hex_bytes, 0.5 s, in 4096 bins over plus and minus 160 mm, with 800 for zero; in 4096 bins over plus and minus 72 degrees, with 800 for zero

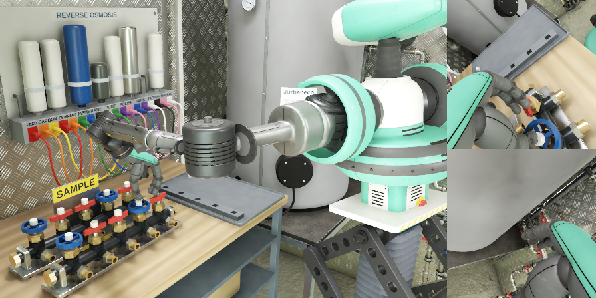R 555 197 1393, 0 100 -1, -13 1 99, 96, tips 15 -12 123, 21 106 124, 4 106 125, -13 107 122, -28 104 102. L -198 460 994, -1 100 0, -63 -1 -78, 32, tips 16 -22 124, 24 -69 126, 6 -69 126, -10 -41 66, -21 -39 60. Base. Camera 597, 0 32 95, 100 -1 0

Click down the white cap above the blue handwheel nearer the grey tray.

8008008008008008000008008008008008008008008008008008008008008008008008017EA8048037FBD2F7F87EE7FF800800800800800800800800800800800800800800800
